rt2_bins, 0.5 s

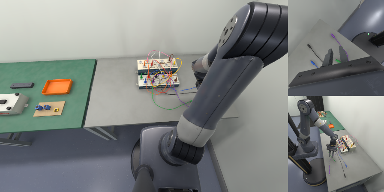R 352 -224 160, -28 -49 -82, -87 50 -1, 23. Base. Camera 7 155 740, 50 1 -87, 3 -100 0

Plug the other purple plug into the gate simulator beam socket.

0 101 81 84 96 146 191 196 128 128 128
